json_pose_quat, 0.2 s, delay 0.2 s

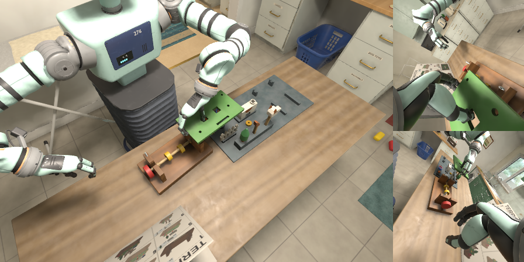R 407 -378 187, 0 1 -100, 61 79 1, 32, tips 13 17 105, 20 62 105, 5 62 106. L 501 -54 190, 17 1 -99, 7 100 2, 55, tips 13 -6 105, 20 -74 105, 5 -74 105. Base. Camera 767 -285 699, -40 37 -84, 69 73 -1
{"right": {"position": [0.407, -0.378, 0.187], "rotation": [0.001, -0.321, -0.947, -0.003], "gripper": 0.032, "thumb": [0.013, 0.017, 0.105], "index": [0.020, 0.062, 0.105], "middle": [0.005, 0.062, 0.106]}, "left": {"position": [0.501, -0.054, 0.190], "rotation": [0.084, 0.036, 0.996, 0.006], "gripper": 0.055, "thumb": [0.013, -0.006, 0.105], "index": [0.020, -0.074, 0.105], "middle": [0.005, -0.074, 0.105]}, "base": [0.000, 0.000, 0.000]}

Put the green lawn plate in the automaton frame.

{"right": {"thumb": [0.012, 0.016, 0.104], "index": [0.021, 0.062, 0.106]}, "left": {"position": [0.480, -0.151, 0.181], "rotation": [0.085, 0.028, 0.996, 0.004], "gripper": 0.040, "thumb": [0.014, -0.032, 0.101], "index": [0.019, -0.060, 0.104], "middle": [0.005, -0.061, 0.103]}}
